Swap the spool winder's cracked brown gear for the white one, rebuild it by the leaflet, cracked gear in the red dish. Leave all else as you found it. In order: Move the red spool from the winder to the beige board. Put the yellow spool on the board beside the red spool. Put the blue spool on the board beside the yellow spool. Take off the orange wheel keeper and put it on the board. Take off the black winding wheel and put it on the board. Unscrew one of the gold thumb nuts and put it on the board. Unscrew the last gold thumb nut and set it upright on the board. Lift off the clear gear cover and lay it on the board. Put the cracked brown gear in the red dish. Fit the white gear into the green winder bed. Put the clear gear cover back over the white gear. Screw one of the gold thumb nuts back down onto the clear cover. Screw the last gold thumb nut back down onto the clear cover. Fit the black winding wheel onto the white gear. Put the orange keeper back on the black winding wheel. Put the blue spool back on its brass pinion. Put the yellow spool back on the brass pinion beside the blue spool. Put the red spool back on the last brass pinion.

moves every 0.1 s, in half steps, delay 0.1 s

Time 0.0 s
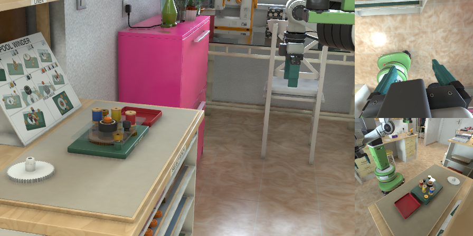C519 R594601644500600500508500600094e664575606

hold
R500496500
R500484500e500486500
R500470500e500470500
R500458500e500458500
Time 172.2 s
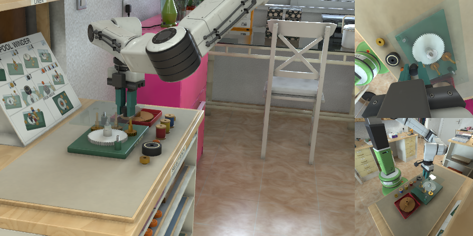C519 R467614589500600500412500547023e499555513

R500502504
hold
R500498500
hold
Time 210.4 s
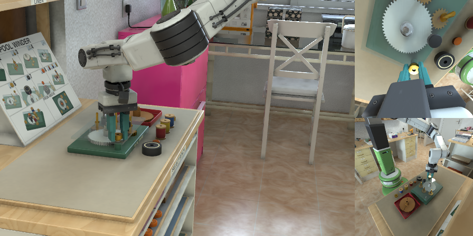C519 R463626571500600500599500515025e500540502

R499498506502612499500
R499498506502612499500
R500498504502612499500e472460511
R500498504502612499500
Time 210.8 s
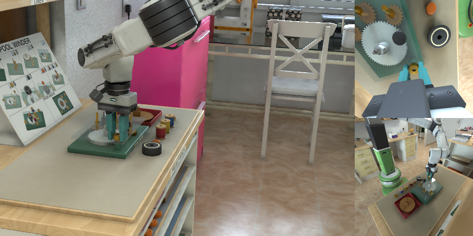C519 R463626571500600500578500438025e494531503

R500498504502612499500
R500498504502606499500
R500498504500568500500
R500498504500528500500
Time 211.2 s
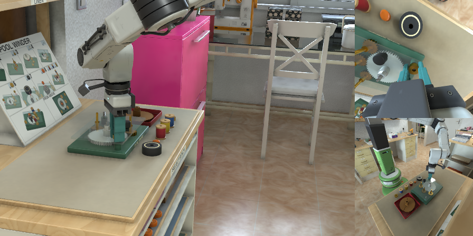C519 R463626571500600500525500403025e491526505

hold
hold
R499498503501504502510
hold
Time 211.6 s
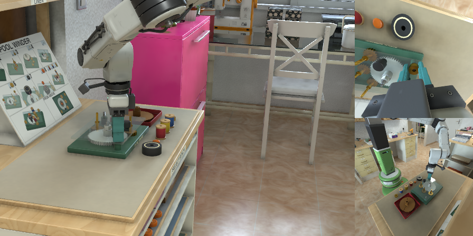C519 R463626571500600500520500402026e491526505

hold
hold
hold
hold
R500482500e497484499
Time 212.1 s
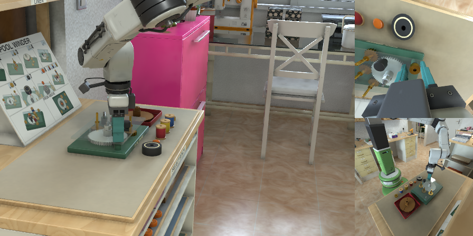C519 R463626571500600500518500402036e491526505

R503464505500496500500e496474498
R516452532500470500500e490482507
R529452560499442498500e485504514
R539466582499424498500e481538529
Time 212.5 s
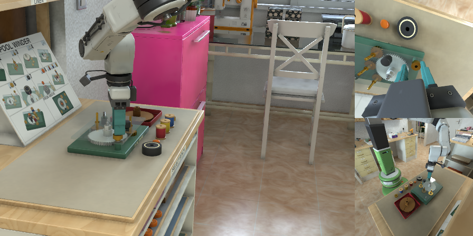C519 R465618576500600500533500406036e489523507

R543484592500414500500e476556544
R544496598500408500500e472562556
R547498598500406500500
R548500600500404500500
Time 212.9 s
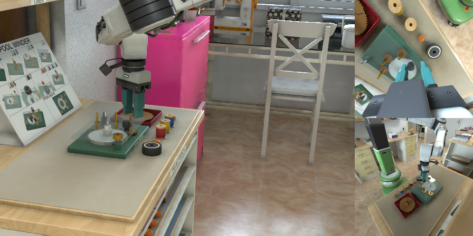C519 R474615595500600500583500444036e483536518

R548500600500404500500
R548500600500404500500
R548500600500404500500
R548500600500404500500e499570601
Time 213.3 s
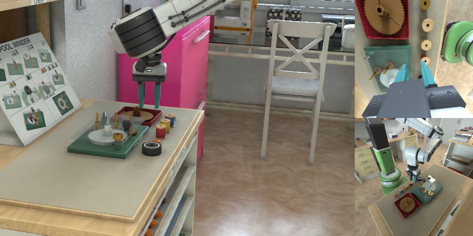C519 R485615617500600500599500512036e481553537

R548502600500404500500
R546512597500406500500
R544528590500412500500
R535554573500432500500
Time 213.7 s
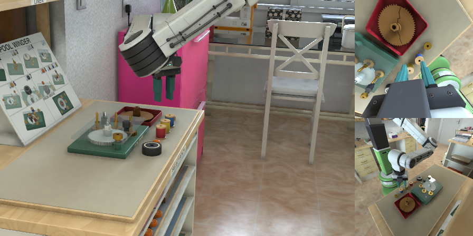C519 R495617638500600500569500573036e485567559

R524574549500454500500e537546543
R511564524501474502500e526528519
R504538509e514514503
R501516502e505504497
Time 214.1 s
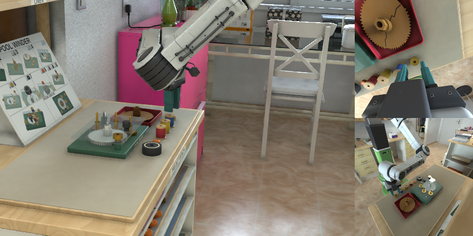C519 R499630647500600499543500590036e491574565

R500506500
R499502498500500500500
hold
hold
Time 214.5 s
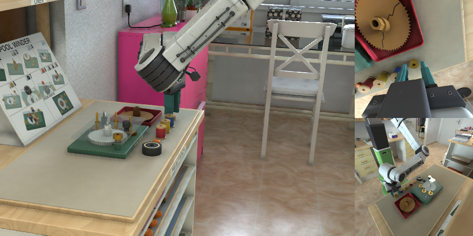C519 R499631647500600500543500590036e491575565

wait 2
R500520500
R500538500
R500532500
R500512500
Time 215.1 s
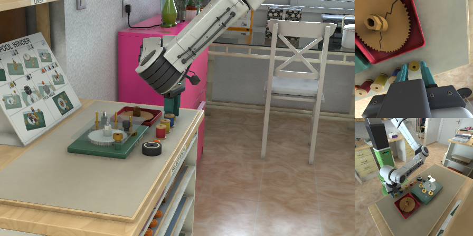C519 R499637647500600500544500590036e493576564

R500504500
hold
R500500500500500500464
hold
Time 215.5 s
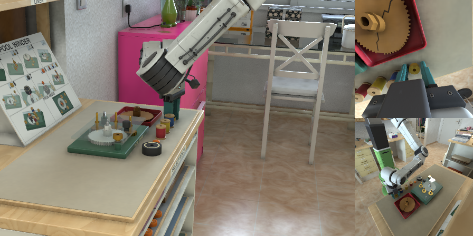C519 R499638647500600500544500590036e493576564

hold
hold
hold
hold
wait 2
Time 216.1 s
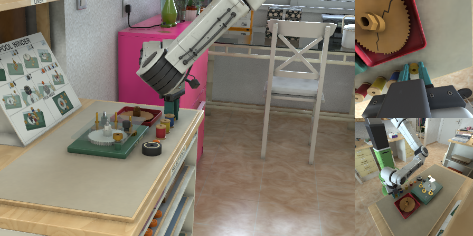C519 R499638647500600500544500590025e493576564

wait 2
R500490500
R500478500500498500500
R491450497500490500500
R479426490500478500500
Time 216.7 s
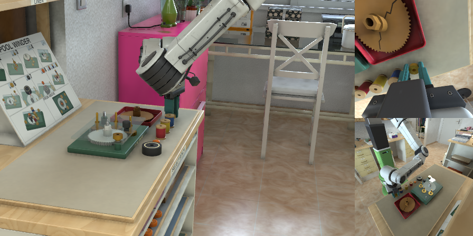C519 R498632647500600500541500591025e492575564

R455424479500454500500e488488482
R433440470500428500500e484482472
R416466462500410500500e488484467
R409486459499402498500e504498469
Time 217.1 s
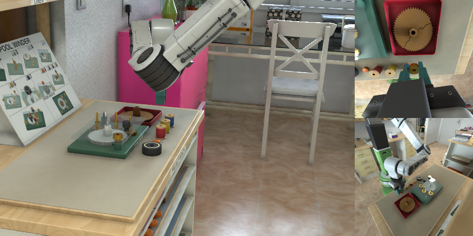C519 R485620641500600500493500600025e489572559

R407496456500398500500e517512475
R407498456498398501500e520514482
R407500456498398501500e515512490
R406502458500400500500e509508496
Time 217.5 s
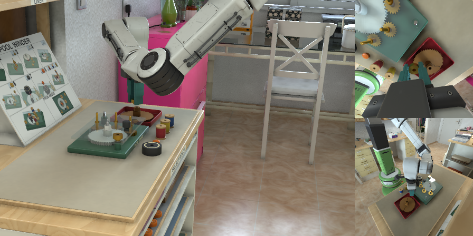C519 R465619631501600500426501567025e493575555

R409504459501404502500e504506500
R418504462499410503500e500502504
R443506475498436501500
R470508486498466501500
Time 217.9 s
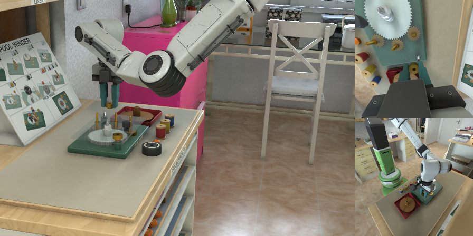C519 R448620624501600500401501511025e493575555

R488506496
R494502499501496502500
hold
hold
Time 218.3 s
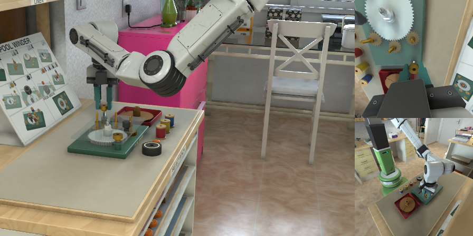C519 R446621623500600500400500505025e493576555

hold
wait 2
R502506499
R501512497
R499514498
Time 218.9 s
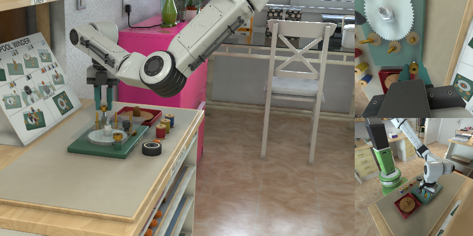C519 R446623623500600500400500505025e494576555

R499512498
hold
hold
hold
R501504497
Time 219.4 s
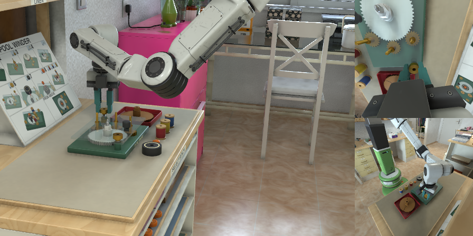C519 R446624623500600501400500505025e494577556

R501506497
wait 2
R501506497500544500500
R501506497500586500500e479476483
R501506497500604500500
R501506497498606501500
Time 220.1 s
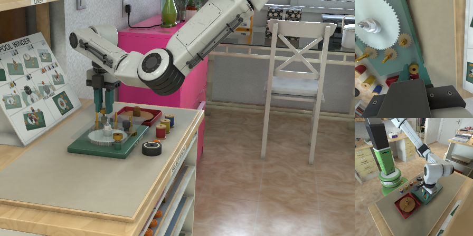C519 R446624623500600501415500552025e491573553

R501506497498606501500e475470483
R499506498500606500500
R499506498500606500500
R499506498501606502500e480470487
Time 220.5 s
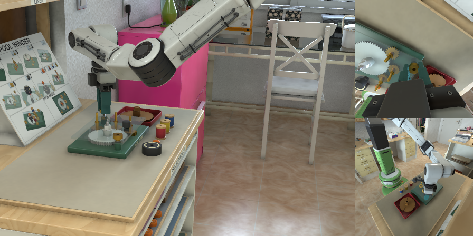C519 R446624623501600500476500597025e486566550

R499506498501606502500
R499506498501606502500
R499506498501606502500e480472491
R499506498501606502500
